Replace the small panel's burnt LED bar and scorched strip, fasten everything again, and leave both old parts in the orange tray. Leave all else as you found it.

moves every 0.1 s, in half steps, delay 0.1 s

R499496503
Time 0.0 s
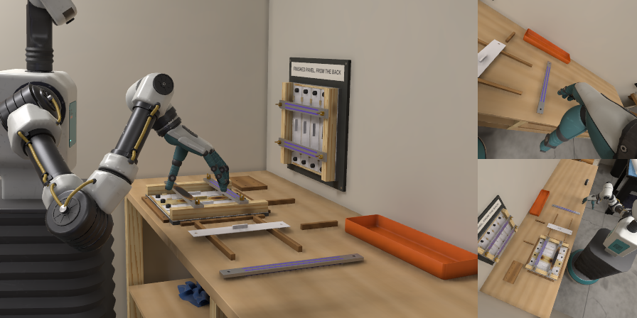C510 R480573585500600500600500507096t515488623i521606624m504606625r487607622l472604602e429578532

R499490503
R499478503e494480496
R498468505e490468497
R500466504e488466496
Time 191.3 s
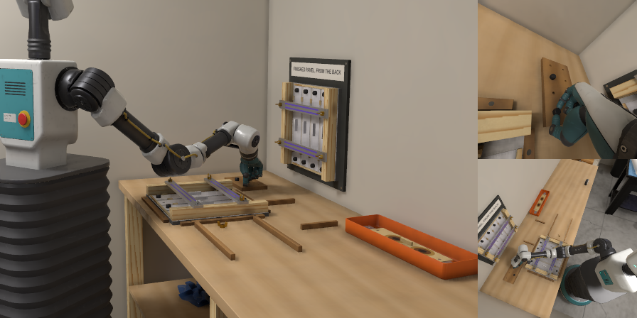C510 R510622797500600500516500599004t517532606i518559608m506543573r490540565l479539559e450584720

Rt501506498i501493497m500500497r500500497
Rm500500497r500500497l500500498
R497488499m500500497r500500497l500500498
R497476499m500500497r500500497l500500498
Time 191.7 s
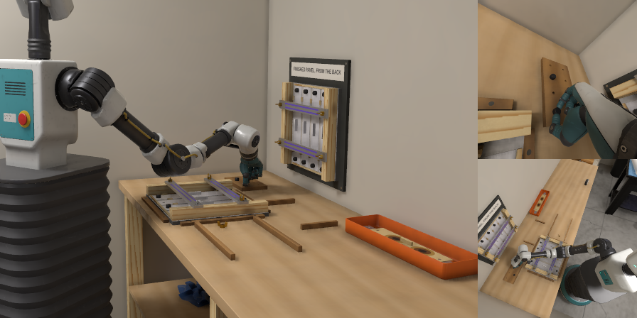C510 R510622797500600500516500599003t518533606i518559608m506543569r490540561l479539556e450584720

R495466493499496498500
R493468481499492498500m500500497r500501497l500501498
R489476459500486500500
R485484433500478500500
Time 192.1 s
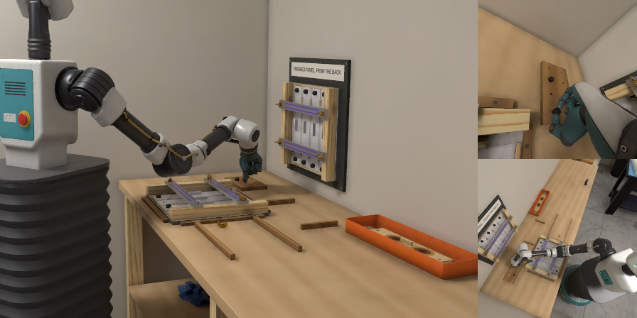C510 R509617795501600500512500599003t518533606i518559608m506543565r491540558l479540553e451584719

R481488409500470500500m500501498r499501499l500501498
R478494397500466500500
R478496397499464503500
R476498398499464503500m500501499r500501499l500501499
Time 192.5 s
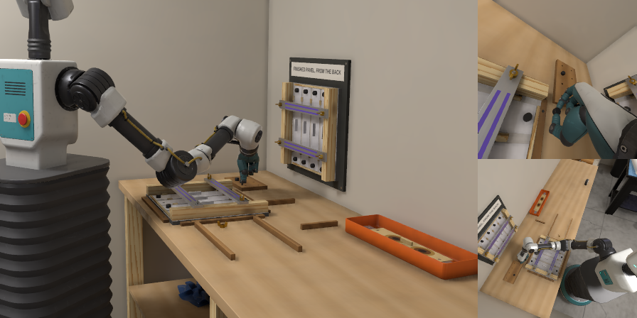C510 R506616777501600500492500600003t518533606i518559608m506544563r490541557l478541551e456587701

R477500406501466502500
R480504420501472502500
R486506441501478502500
R491510465500488500500
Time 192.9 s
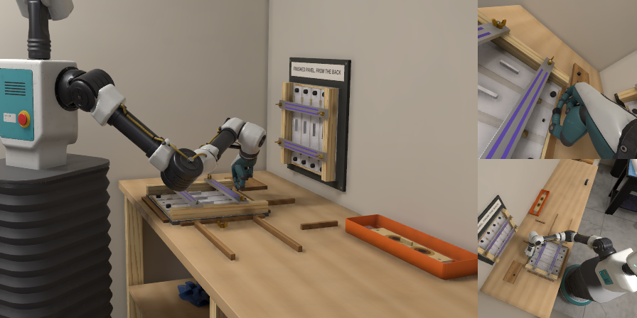C510 R503616761501600500473500596004t518533606i518559608m506545562r490542556l478542551e462583679

R496510484500494500500
R498504494
hold
hold
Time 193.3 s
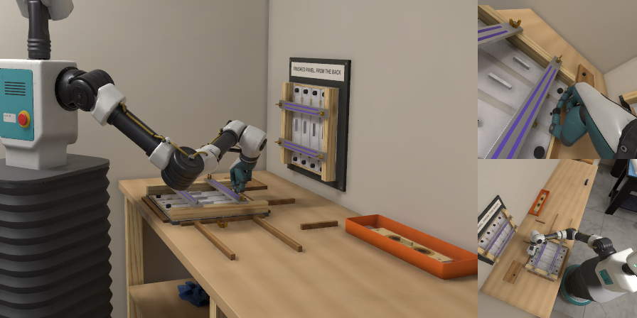C510 R502619757500600500467500594004t518533606i518559608m506545562r490542556l478542551e463581674

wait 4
R496504500
R495510498
R497516497
R499514498
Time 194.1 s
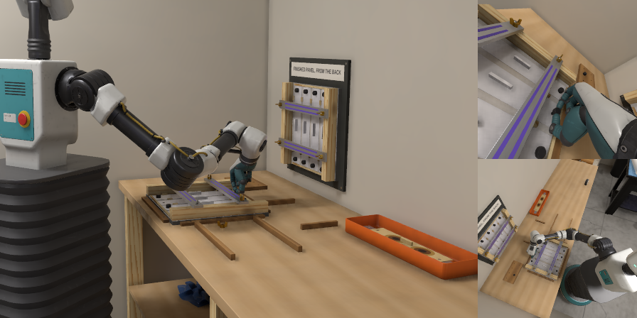C510 R502620756500600500467500594004t518533606i518559608m506545562r490542556l478542551e463581674

R498508501
hold
hold
Rt500504498i501494497r500501500
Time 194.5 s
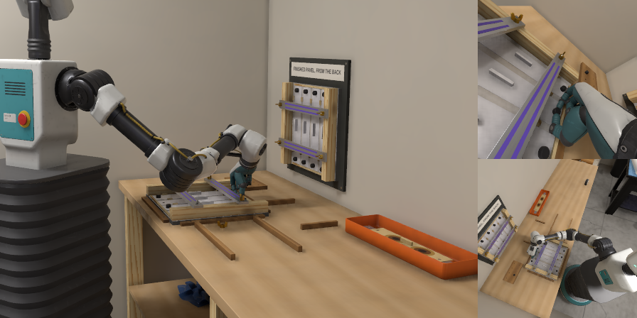C510 R502622756500600500467500594004t518533606i518559608m506545562r490542556l478542551e462582674

Rt500501499i500498499
Rt500499500i500501500r500499500
Rt500496501i500503500r500499500
Rt500496501i500503500
Rt500497500
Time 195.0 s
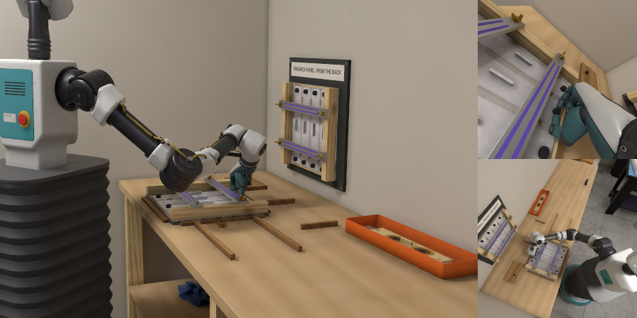C510 R502622756500600500467500594006t518532606i518561608m506545562r490542556l478542551e462582674

Rt500500499i500502500m500499503r500499502l500499502
R497488499t500501500m500498507r500499503l500499503
R496480500t499505500i500495500m500499511r500499510l501497509
R496478500i500495500
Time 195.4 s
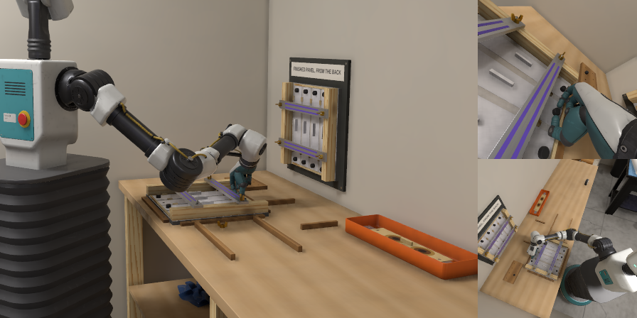C510 R502621756500600500467500594008t518530606i518564608m506543567r490541559l478541553e462582674

R496482501t500504500i500495500
Ri501495500
Rt501502500i501495500
Rt500502500i501495500
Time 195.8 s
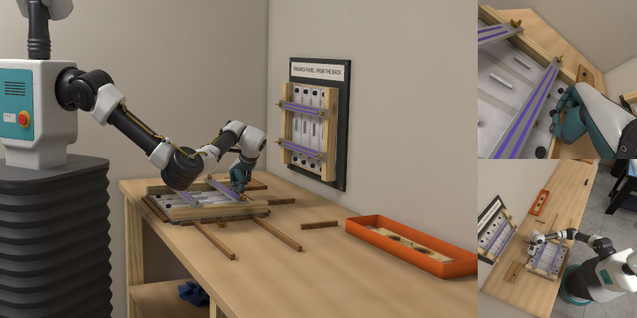C510 R502619756500600500467500594001t518535607i519557608m506544574r490540566l479539560e463581673

Rt500503500i500495500
Rt500503500
Rt500503500
Rt500504500
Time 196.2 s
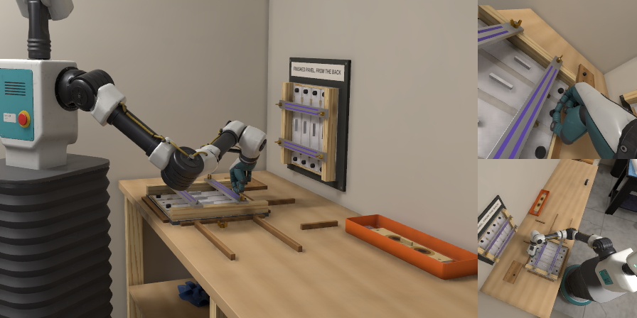C510 R502619756500600500467500594000t518538607i519552608m506544574r490540566l479539560e463581673

Rt500505499i500499499
Rt500500499
R497506499t500503498i501496497m500500497r500500497l500500497
R497524499t500502498i501496498l501500497
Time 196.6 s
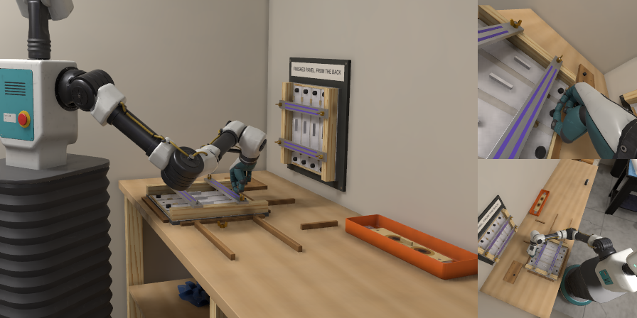C510 R502619756500600500467500594000t518540607i519552608m506544574r490540566l479539560e463581673

R497532497m500500497r500500497
R499534496498502501500t502511495i502490495m500500497r500500497l500501498
R498532494t503519489i503483489m500500497
R498532494t505524484i505479484m500500497r500500497l500500498
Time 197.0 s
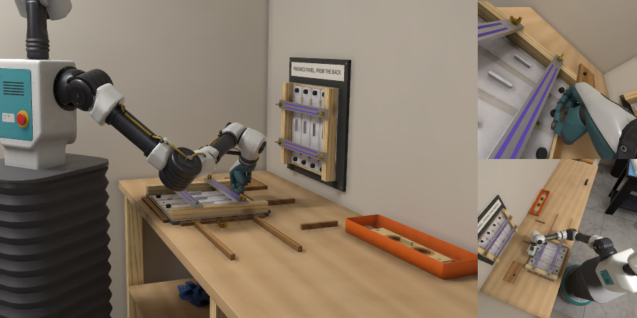C510 R502620757501600501467499595000t517540604i520550605m506544570r490540562l479539556e462582674

R498534494m500500497r500500497l501501498
Ri505479485m500500497l501501498
R498534494m500500497r500501497l500501498
Rm500500497l500500498
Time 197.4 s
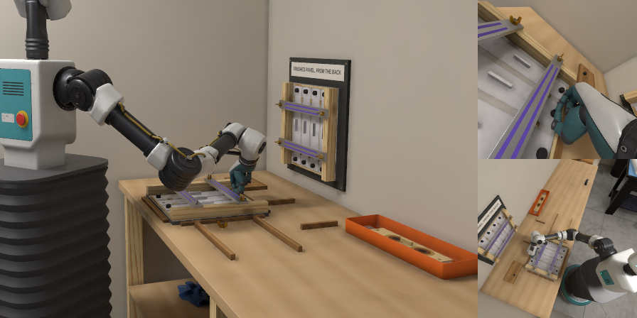C510 R502620757501600501468499595000t517540604i520551605m507544566r490540559l479540554e462582674

Rm500501498l500500498
Rm500501498r499501498l500501498
hold
R501500502500500500500
R500500500498500501500t503517491i503486491m500500502r500500502l500499501
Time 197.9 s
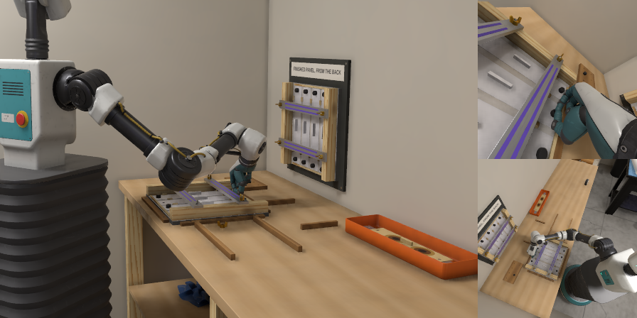C510 R502620757500600501468499595000t517540604i520551605m507545563r490542556l478542551e462582674

R499498496t501502498i500500498m500499504r500499506l501498506
R495486493t500492501i498511501m500499509l501498505
R494470496497500499500t500490502i498512502m500499506l500499503
R496470500r500500502l500500502
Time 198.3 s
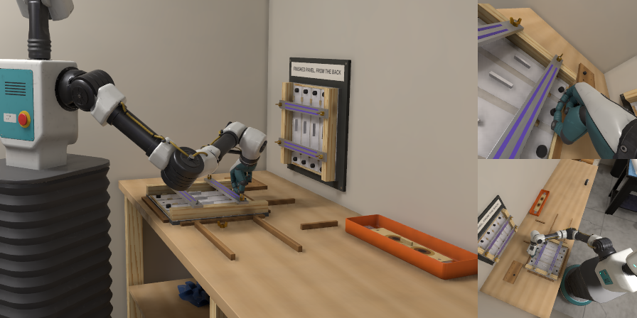C510 R502619756500600500468500595000t517537605i519556606m507544569r490541562l479539556e463581673

Rt500496501m500500502r500500502
Rr500500502
Rm500500502r500500502l500500502
Rm499500502r500500502
hold
